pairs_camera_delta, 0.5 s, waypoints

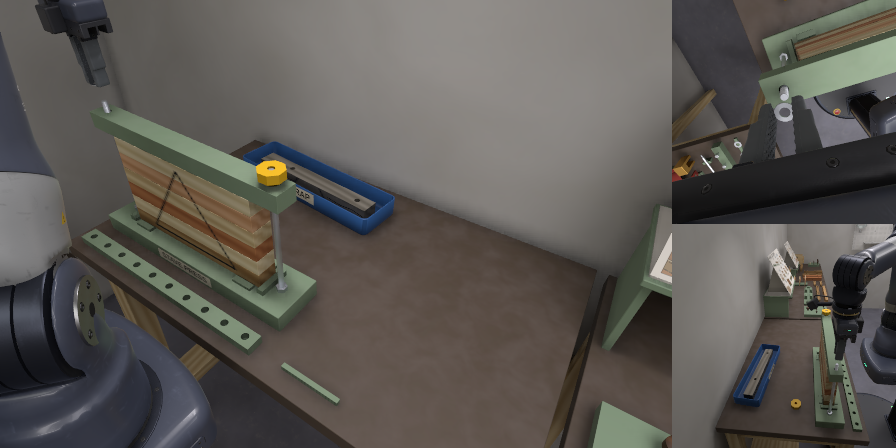R -397 -244 703, -1 78 63, 80 38 -46, 18. Base. Camera 1363, 2 -78 -62

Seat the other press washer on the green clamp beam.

position x=+1 y=+3 z=+3 rotation rx=+0.1 ry=-0.1 rz=+0.0 grip=-3 | base forward=+0 left=+0 turn_left=+0.0
